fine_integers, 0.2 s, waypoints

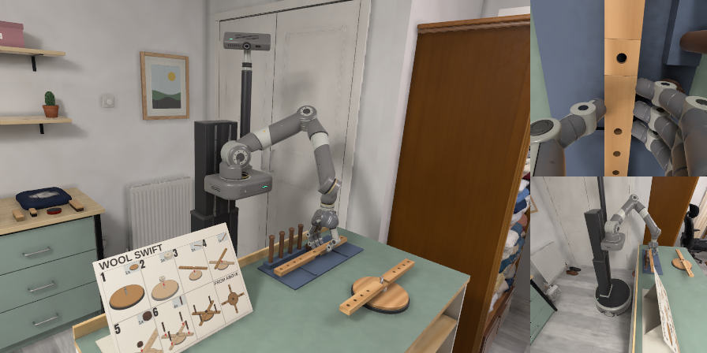R 478 166 41, 0 0 -100, -100 -1 0, 30, tips 0 -27 175, 30 26 178, 0 27 178, -30 27 178. Base. Camera 1265 -997 710, -69 68 -25, 70 72 4
47772,16601,4078,22352,-22071,-52,3025,0,-2679,17528,3034,2644,17805,0,2676,17776,-3034,2702,17757,0,0,0

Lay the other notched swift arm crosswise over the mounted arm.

47871,16611,5892,22376,-22048,73,1622,0,-521,16680,3034,1349,17413,0,1475,17378,-3034,1497,17372,20,0,7
